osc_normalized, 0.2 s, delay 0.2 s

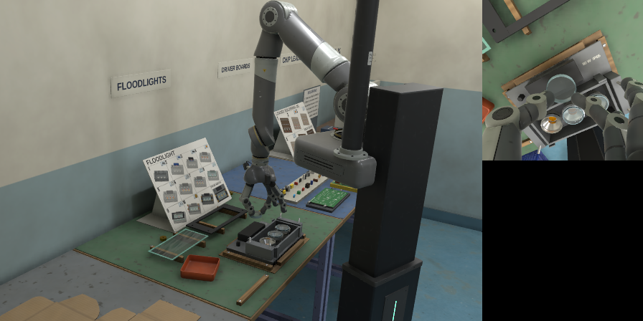R 388 97 132, 1 -1 -100, -14 -99 1, 25, tips 0 -24 176, 30 96 176, 0 24 178, -30 95 176. Base. Camera -852 1114 830, 76 -57 -31, -59 -81 4

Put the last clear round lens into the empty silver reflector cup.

[-0.240, 0.084, -0.031, 0.002, 0.002, -0.245, 0.87, 0.000, 0.000, 0.000, 0.000, 0.000, 0.000, 0.000, 0.000, 0.000, 0.000, 0.000, 0.000, 0.000, 0.000, 0.000]
